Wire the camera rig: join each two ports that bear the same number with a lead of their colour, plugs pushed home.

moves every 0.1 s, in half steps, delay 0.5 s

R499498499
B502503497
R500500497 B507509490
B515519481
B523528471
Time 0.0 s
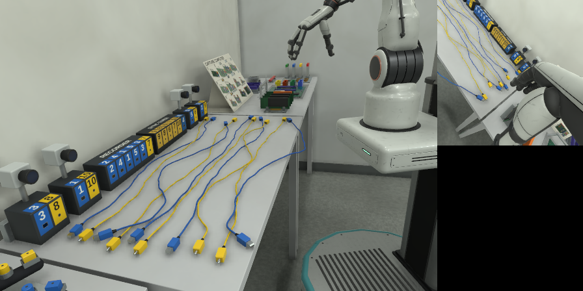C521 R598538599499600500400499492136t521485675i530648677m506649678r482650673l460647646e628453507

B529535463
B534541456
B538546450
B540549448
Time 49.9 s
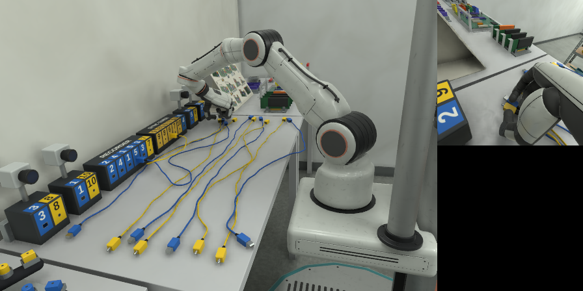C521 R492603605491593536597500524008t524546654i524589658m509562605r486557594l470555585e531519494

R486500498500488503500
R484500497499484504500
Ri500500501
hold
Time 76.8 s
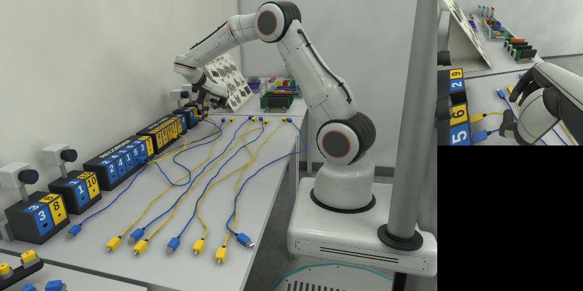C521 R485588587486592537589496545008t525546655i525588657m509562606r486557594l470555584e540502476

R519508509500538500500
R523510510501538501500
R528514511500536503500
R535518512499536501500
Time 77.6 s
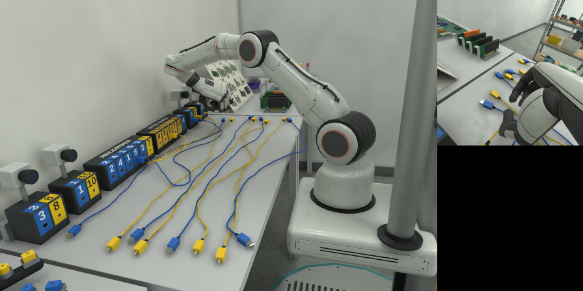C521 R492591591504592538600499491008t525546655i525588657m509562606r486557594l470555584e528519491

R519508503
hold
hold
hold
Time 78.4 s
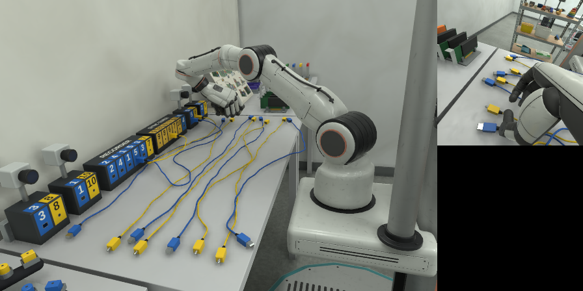C521 R505598595514593535593500463008t525546655i525588657m509562606r486557594l470555584e528530501

R507522525
R505524515
R502522504
R501512499
R503504497
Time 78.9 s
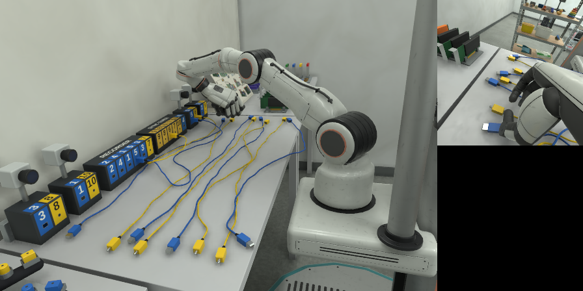C521 R506600599514593534593500463008t525546655i525588657m509562606r486557594l470555584e527534503

R507504495
R512504492t499498501
R523504489500504500500t498498501
R530506487500510500500
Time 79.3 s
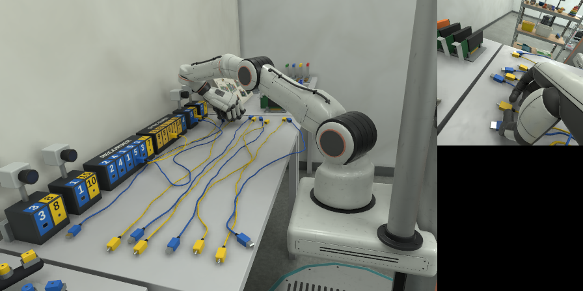C521 R506605602514593534593500462007t525547654i525588657m509562606r486557594l470555584e527540506

R532508491500520497500
R525510496500526497500
R513510498499518499500t499501500
R501510499
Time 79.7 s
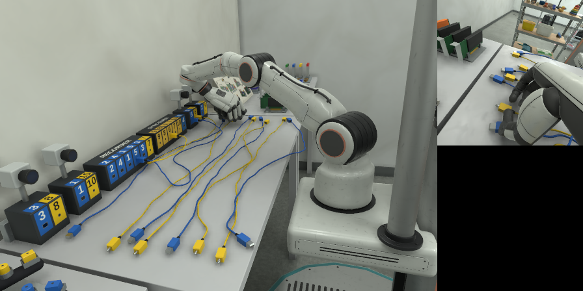C521 R508605601513593535593501462008t525546655i525588657m509562606r486557594l470555584e528537506

R497506497
hold
hold
Rt500501500i500498500
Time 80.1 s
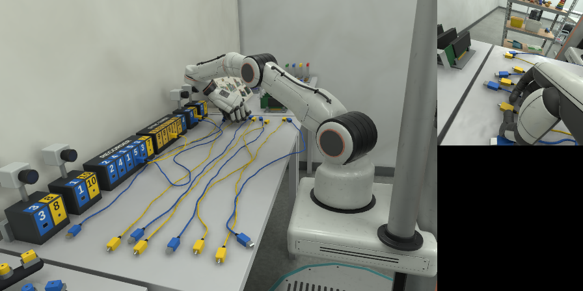C521 R513606600518593533586501449008t524546655i525588657m509562606r486557594l470555585e530538507

Rt500504500i500495500
hold
R501498499i500495500
Rt500498500i500499500
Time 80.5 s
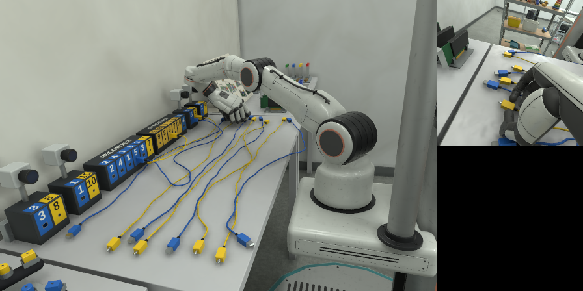C521 R513607600519593532586500449007t524546655i525588657m509562606r486557594l470555585e529541509

Rt501502499i501496498m500500498r500500499l500500499
Rt501506497i501493496m500499495r500500496l501500496
Rt501509497i502491496l501501496
Rt501506498i501494498m500500495r500500496l501501496
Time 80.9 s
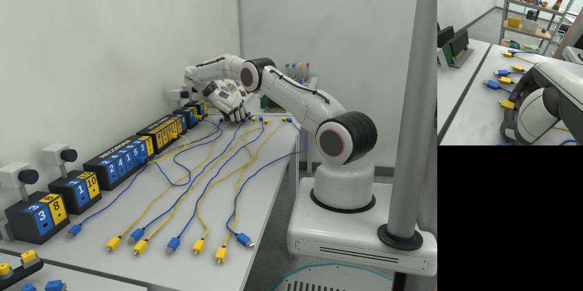C521 R513607600519593532586500449002t524549655i525584657m509562606r486557594l470555585e529541509

Rt500503499i500497499m500500495r500500496l501501496
Rm500500495r500500496
Ri501496498m500500496r500501496l500501497
Rm500500496r500501496l500501497
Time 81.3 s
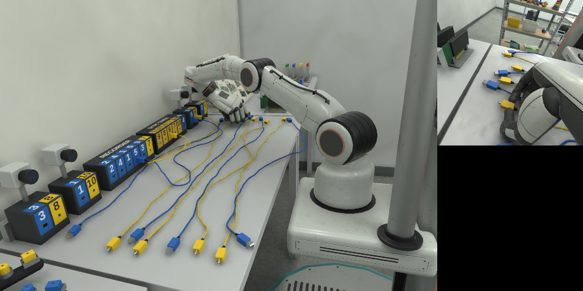C521 R513608600519593532586500449001t524550654i526582656m509561602r486557591l470555582e529541509

R500494497t501505499i501495498m500501496r500501496l500501497
R496476496t501505498r500501496l500501497
R491452495501498501500t501506498i501494498m500501497l500501498
R484440494500488503500m500502498r499502498l500501498
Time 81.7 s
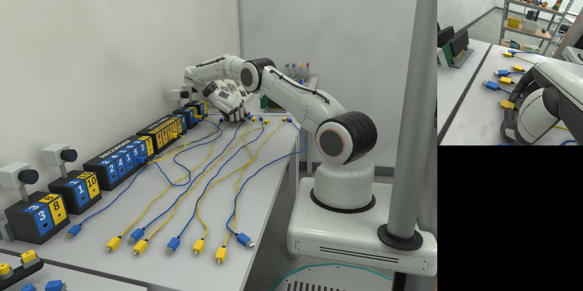C521 R513607600519593532586500449001t524550654i526582656m509561596r486557586l470557577e529541509

R478442491499474504500m500502498l500501499
R480458490499466504500
R482470490499462504500i501494497r500502499
R483482492497462506500t501507497i501493496
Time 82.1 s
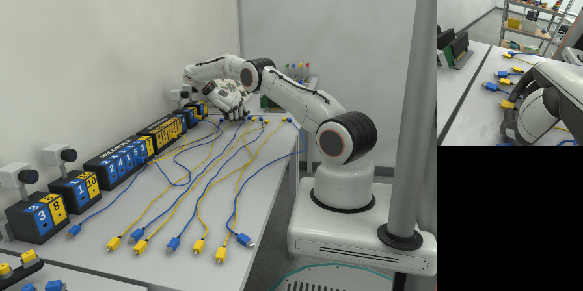C521 R512604600519593532586500449001t524550654i526582657m509562591r486558582l469558573e529541509

R483486492499462507500t501509496i501491495
R485490492499464507500t501510496
R484490491497462506500t501511496i502489495
R484492488497462506500t502512495i502488494
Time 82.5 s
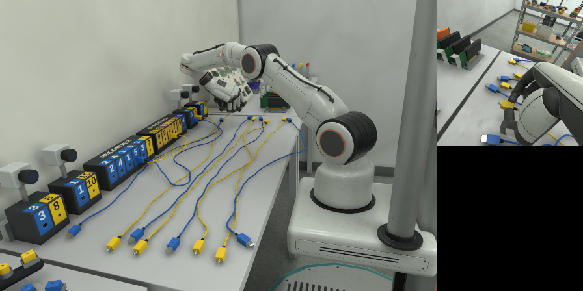C521 R508594599510593534594502467002t524550654i526582657m509564589r486560580l469559572e530530503

R482492484499462507500
R480494477499462507500
R476494470499462507500
R474496463497462506500
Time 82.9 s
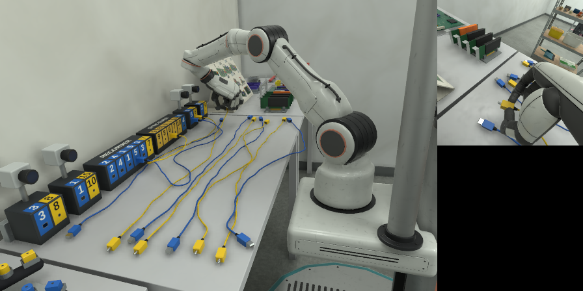C521 R503592597496594534600506495001t524550654i526582656m509564589r486561580l469559572e535517494

R471496458497462506500
R468496449499462507500
R464498441499464507500
R461500430497462506500
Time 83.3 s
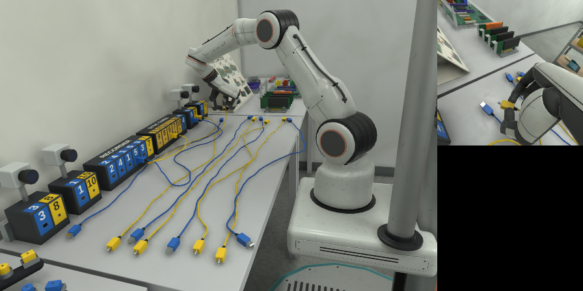C521 R498591594482594529597511523001t524550654i526581657m509564589r486561580l469559572e541507486

R457500422497462506500
R453500412497462506500
R450502406497464506500
R448504405497464506500
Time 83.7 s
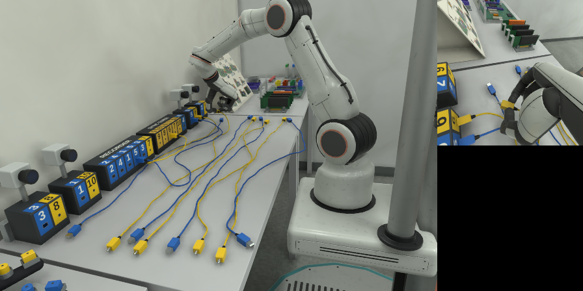C521 R490591584471593521585515550001t524550654i526581657m509564589r486561580l469559572e546499476

R447506409497464506500
R437514427496464507500
R429524450496466507500
R436530478496472504500
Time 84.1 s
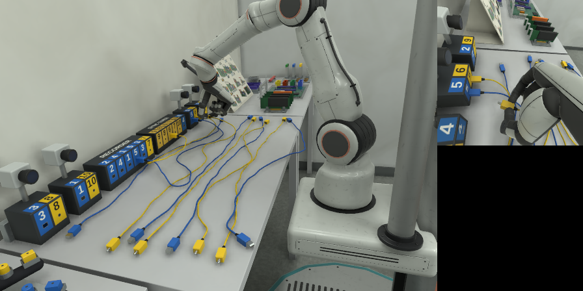C521 R480592566463592511567519571001t524550654i526581657m509564589r486561580l469559572e553493466

R450526498497482503500
R472516507499490504500
hold
hold
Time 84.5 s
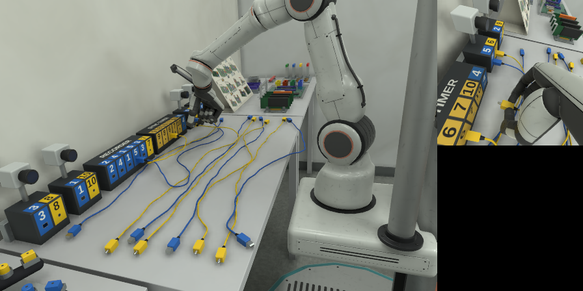C521 R467595548458591499546522586001t524550654i526581657m509564589r486561580l469559572e556490458

Rt501509496i502491495
Rt501505498i501495498m500500499r499500499
hold
R497498500500502497500
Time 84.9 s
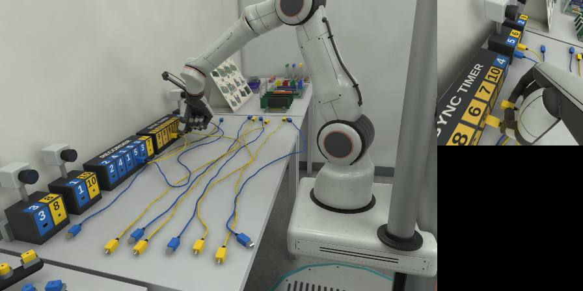C521 R457600546457590493534523591001t524550654i526581657m509564589r486561580l469559572e551492461

R492500503
R488500505500502497500
R490500505500502497500
R492498503
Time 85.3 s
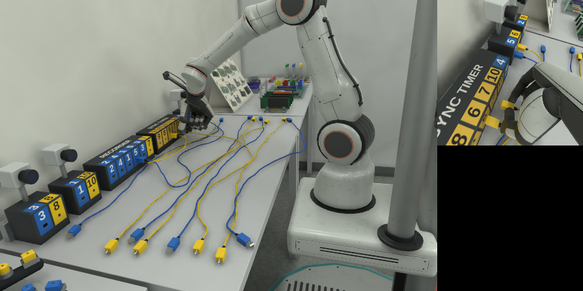C521 R457599546456590493534524591002t524550654i526582657m509564589r485561579l469559572e552492461

R493498502
R493498502
R492498503t501507497i501493496m500500501
R490500502t502508497i502492496
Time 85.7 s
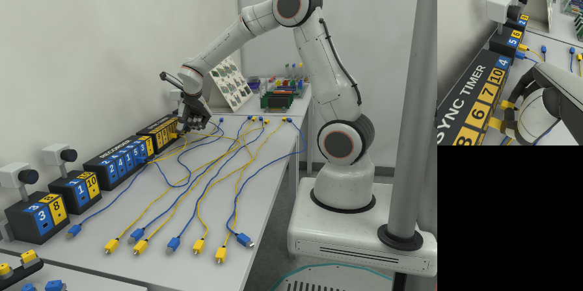C521 R456600547458591493536523590002t524550654i526582657m509564588r485561579l469559572e549493462

R489498501t502509496i502491495
R487498499t502510496i502490495
R486498501t503511495i502488494
Rt503512495
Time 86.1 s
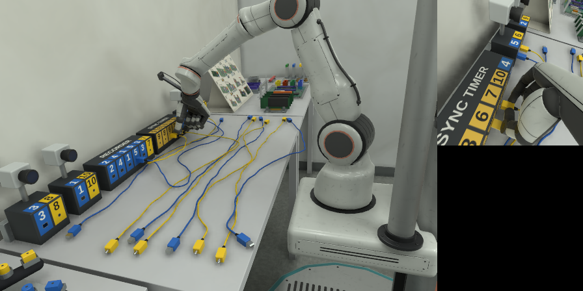C521 R454600548458591494536523590002t524550654i526582657m509564588r485561579l469559572e548494463

hold
R492498500
hold
hold
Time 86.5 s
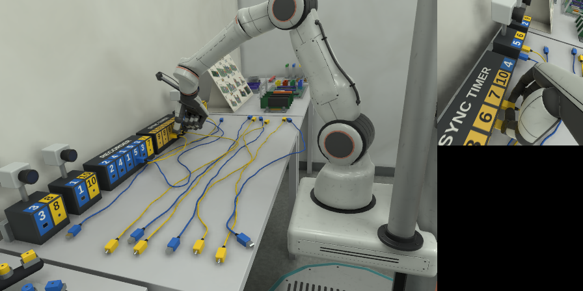C521 R453600548458591494537523590001t522551654i526582657m509564589r485561579l469559572e547494464

R497498500500500500500t504509496i502490495
R500498500t501504499i500496498
R500498500t500499500i500501500
R500498500501500499500
Rt500498500i500502500
Rt500498500i500502500
Rt500497500i499503500
Rt501497500i500502500
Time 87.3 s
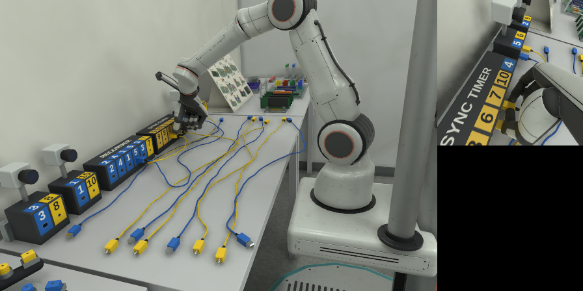C521 R452600548458591494537523590001t522550654i526582657m509564589r485561579l469559572e546495464

Rt500497500
Rt500497500r501500500l499500500
hold
hold
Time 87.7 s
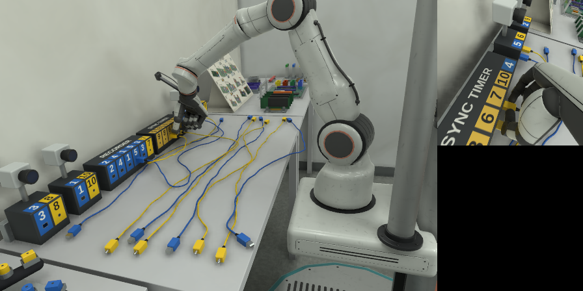C521 R452599548459591494537523590005t522548654i526585657m509564589r485561579l469559572e546495464

R501500499
Rt500499501r499500500l501500500
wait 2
R510482495500500500500
R521464495500502500500t499499501
R535446499501510499500t500501501i499501500m500499505r500499502l501500502
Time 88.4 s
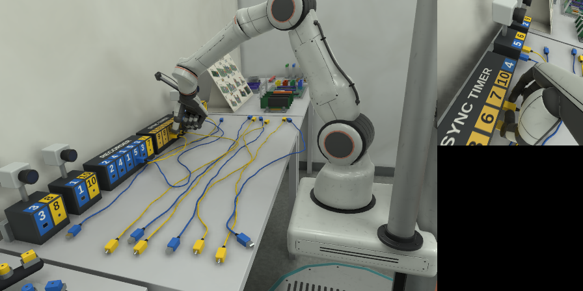C521 R452600548459591494537523590009t522545653i526586657m509564589r486561579l467559572e546495464

R544444510501518499500t501502501m500499508r501495505l502497507
R542458525501528499500t502501500m499499508r500497509l501498505
R537480533503534497500m499500508r500499505l501498507
R530496538501536496500m500499507r500500503l500500504
R528498538501536496500t501500500m500498505r500500503l500500504
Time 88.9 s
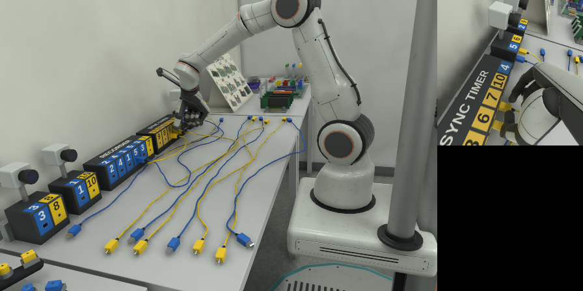C521 R455595548459591495539523589009t522545654i526586657m509564589r485561579l468559572e549493462

R526500540504536496500m500500503l501500502
R526502540504536496500m500500502r500500503l501500502
R526504540503536497500m500501502r500500503
R526502540503536497500r500500503l501499501
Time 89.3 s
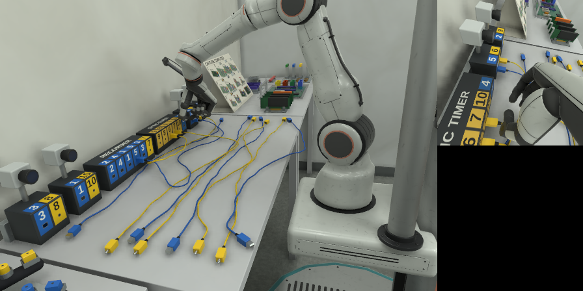C521 R464588554460591504557521580008t524546654i525588657m509562600r486557587l469557580e552492461

R526500540503536497500l501499501
R525502541504536496500
R525502541504536496500r500500501
R526504540503534497500
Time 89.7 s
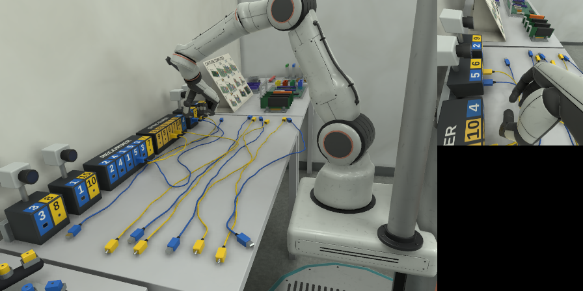C521 R469588563465592516576518562007t524546654i525588657m509561604r486557591l469557583e547495466

R528504541503534497500
R529508545503536497500
R531514549503536497500
R537520552503534497500
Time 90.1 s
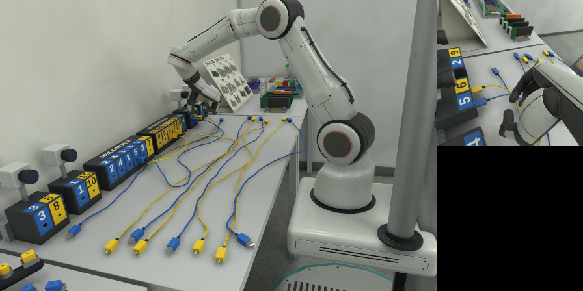C521 R475588572473593526591516539008t524546654i525588657m509562605r486557593l470556584e541500472

R541528556503532497500
R544534558503530497500
R539536549503522497500
R530530535503514500500
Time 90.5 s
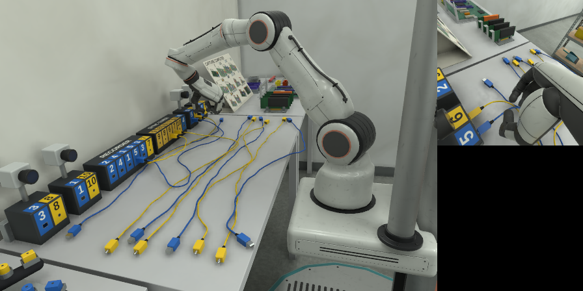C521 R481590582483593533598513514008t524546654i525588657m509562605r486557594l470556584e534507481

R517514518503506500500
hold
hold
hold
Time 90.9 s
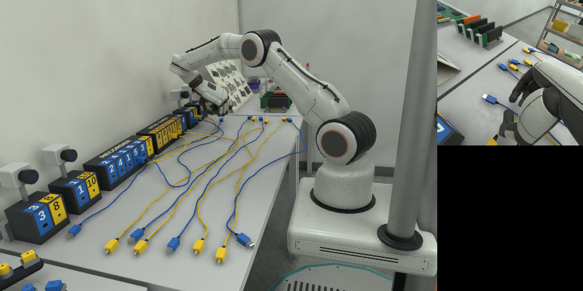C521 R490597595493593537599511491008t524546654i525588657m509562605r486557594l470556584e530519492

hold
hold
hold
hold
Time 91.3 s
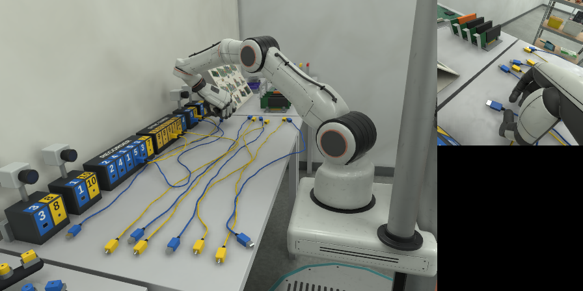C521 R493600599495592538598511486008t524546654i525588657m509562605r486557594l470556584e529524497

hold
R503504511
R506510524
R507520528
R507524525500500500500
R505524515
R502520504
R501512499
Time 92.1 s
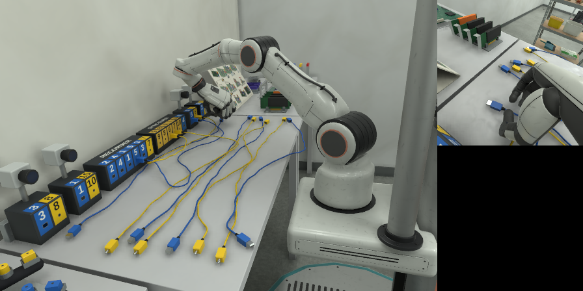C521 R493600599495592539599511487008t524546654i525588657m509562605r486557594l470556584e529525497

hold
hold
Rt500502500i500497500
Rt500505500i501495500
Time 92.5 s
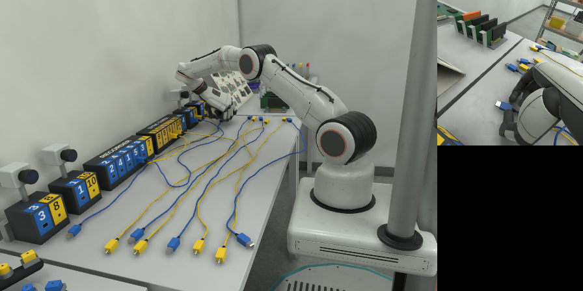C521 R494605605496592538599510486008t524546654i525588657m509562605r486557594l470556584e528530501

Ri501495500
Ri501495500
Rt500499500i500498499
Rt500503498i500495497m500500497r500501497l500500498
Rt501507496i501493495m500499495r500500496l501500496
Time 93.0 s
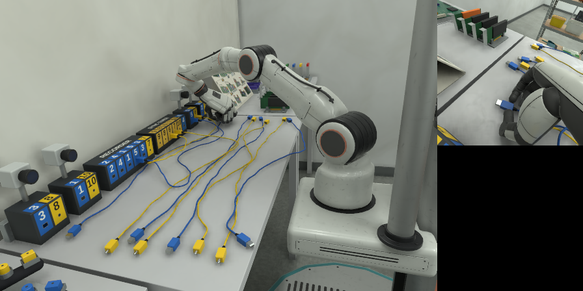C521 R495607605496592538599510487007t524546654i525587657m509562605r486557594l470556584e528531501

Rt501508496i501493496r500500496
Rt501507498i501493497m500500495r500500496l501501496
Rt500503500i501496499m500500495r500500496l501501496
Rt500502500r500501496
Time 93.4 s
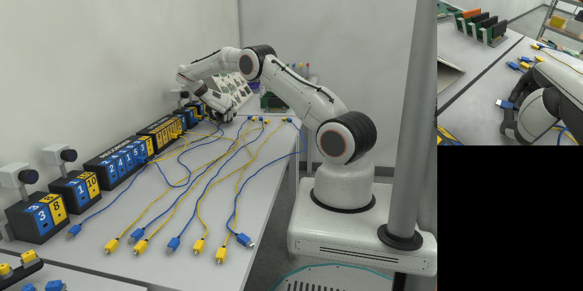C521 R495607605496592538599510487002t524549655i526583657m509562605r486557594l470556584e528530501

Rm500500496r500501496l500501497
Rm500500496r499501496l500501497
R500494497t500504499m500501496l500501497
R498474493t501505498i501495497m500501497r499501497
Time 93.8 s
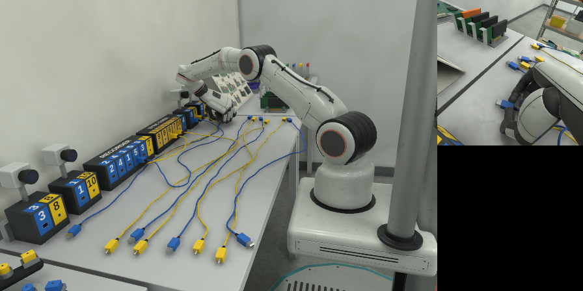C521 R494607605496592538599510487000t525550653i526582656m509561600r486557589l470556580e528531501

R497452489500498500500t501506498i501494497m500501497r500502498l500501498
R493438481500488500500i501493497m500502498r500502498
R489440474499476499500i501494497l500501499
R489450471499468499500i501493497m500501499r499502499
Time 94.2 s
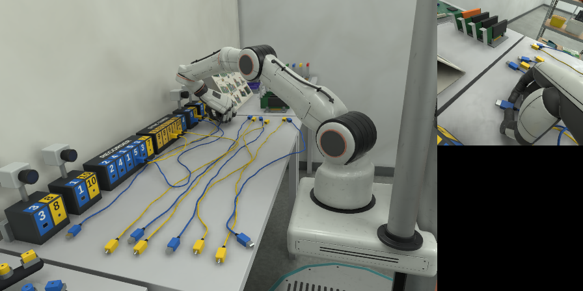C521 R494607605496592538599510487001t525550654i526582657m509561594r486558584l470558575e528531501

R491468474499466499500t501507497i501492496
R492482476499464499500t501508497i501491496
R490488475499464499500t501510496i502490495r500501499
R490490469499464499500t501511496i502489494
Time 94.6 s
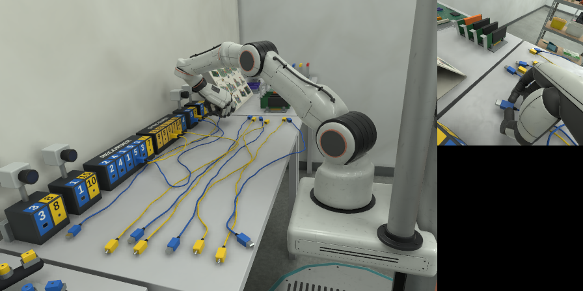C521 R493599603494592538599510490001t525550654i526582657m509563590r486559581l469559573e529526498

R487492461499464499500t501512495i502488493
R480494447499464499500
R474494431499464499500
R470494417499466499500
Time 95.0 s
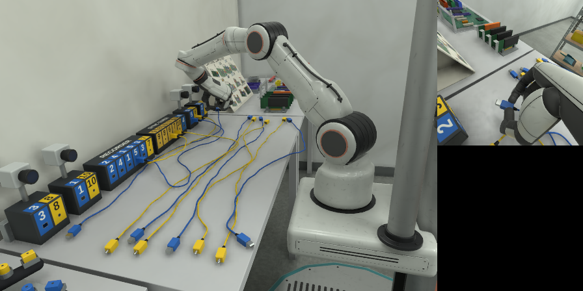C521 R491592597486593535598509516001t525550654i526582657m509564589r485561580l469559573e534513489

R467496406499466499500
R465498401499470499500
R463498400499474499500
R462498402497478500500
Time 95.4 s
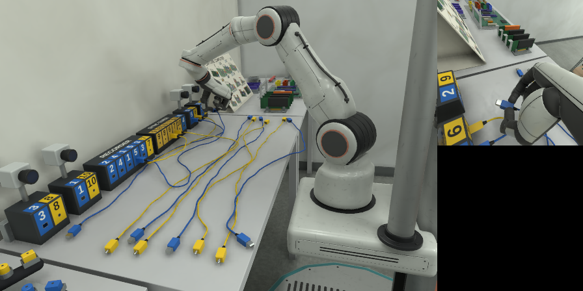C521 R487591589478593528590508542001t525551654i526582657m509564589r486561580l469559572e541503480

R464500403497480500500
R463500400497482500500
R463500400497482500500
R464500403497482500500
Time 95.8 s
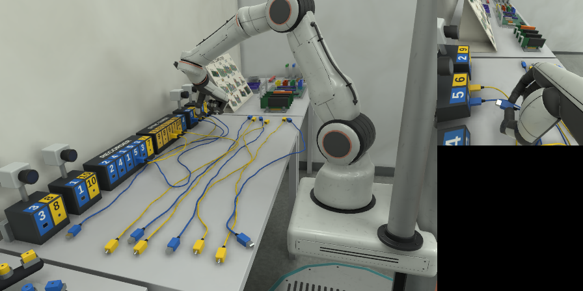C521 R479591569473594522577507563001t524551654i526582657m509564589r486561579l469559572e547495467

R464502403497484500500
R463502400497484500500
R462502402497484500500
R464502403497484500500
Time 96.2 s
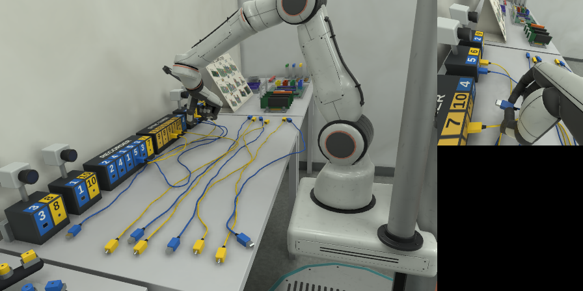C521 R471591547471594518567507574001t524551654i526582657m509564589r486561579l469559572e552491457

R462502402496484499500
R462502402496484499500
R457504405497484500500
R446514422497482500500
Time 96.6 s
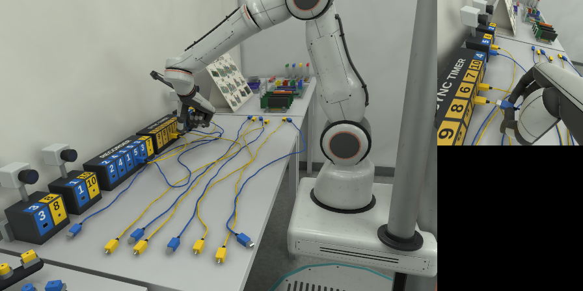C521 R463592525469594514557507582001t524551654i526582657m509564589r486561579l469559572e555489451

R435524447497480500500
R439528478497484500500
R455524500497490500500
R475514507497494500500
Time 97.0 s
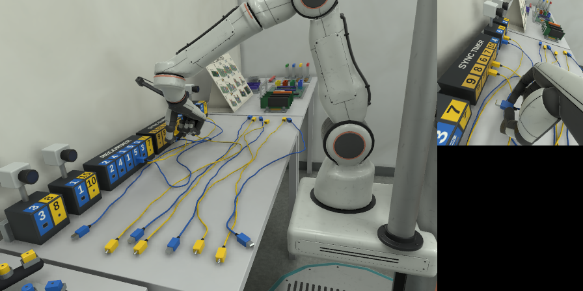C521 R455592504468594509547507588001t524551654i526582657m509564589r486561579l469559572e555489446

hold
hold
Rt501507497i502491495
Rt501504499i501494497l500500499
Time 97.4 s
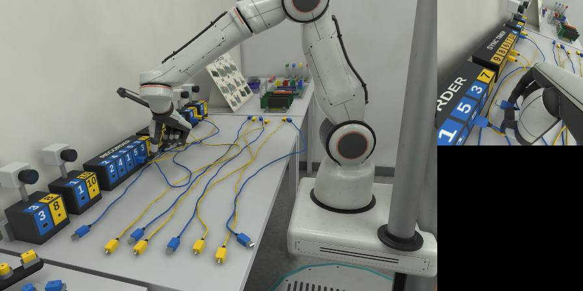C521 R442597491468595505535507593001t524551654i526582657m509564589r486561579l469559572e548491445

hold
R503498503
R502498504l501500500
hold
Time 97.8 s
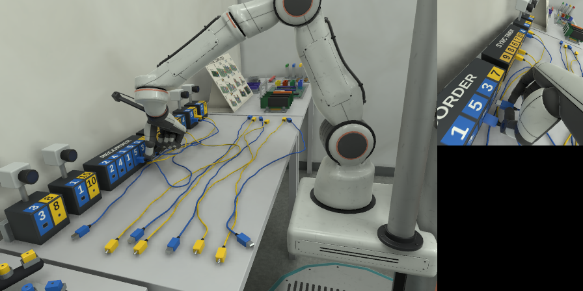C521 R439599492469595503533508594001t524551654i526582657m509564589r486561579l469559572e545492445

hold
hold
R499498501503500500500
R493498502504500501500
